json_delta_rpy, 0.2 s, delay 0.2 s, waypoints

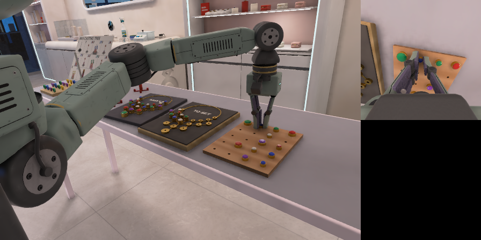R 713 -349 30, 0 0 -100, -21 -98 0, 10. Base. Camera 23 -373 346, 85 35 -40, 35 -93 -9

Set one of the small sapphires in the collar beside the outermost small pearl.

{"arm": {"position": {"x": 1.9, "y": 9.0, "z": 30.3}, "rotation": {"roll": 0.2, "pitch": 0.1, "yaw": 0.1}, "grip": 0.00}, "base": {"forward": 0.2, "left": -0.4, "turn_left": 0.0}}
